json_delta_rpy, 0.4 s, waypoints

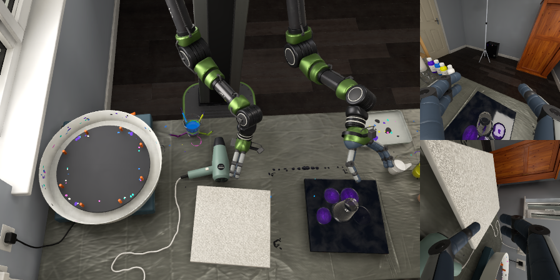R 674 14 169, 86 -30 -42, 40 -14 91, 34, tips 0 -26 146, 12 25 147, -12 25 147. L 772 432 404, 87 36 -34, 38 -92 0, 100, tips 0 59 145, 12 -58 147, -12 -58 147. Camera 1154 -87 1469, -44 1 -90, 5 100 -1

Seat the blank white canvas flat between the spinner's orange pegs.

{"right": {"position": {"x": 0.8, "y": -0.2, "z": -55.5}, "thumb": {"thumb_x": 0.0, "thumb_y": -0.3, "thumb_z": 0.1}, "index": {"index_x": 0.0, "index_y": 0.4, "index_z": 0.1}, "middle": {"middle_x": 0.0, "middle_y": 0.4, "middle_z": 0.1}}, "left": {"position": {"x": -0.5, "y": 0.3, "z": -49.4}, "thumb": {"thumb_x": 0.0, "thumb_y": 0.3, "thumb_z": 0.0}, "index": {"index_x": 0.0, "index_y": -0.2, "index_z": 0.2}, "middle": {"middle_x": 0.0, "middle_y": -0.4, "middle_z": -0.1}}}
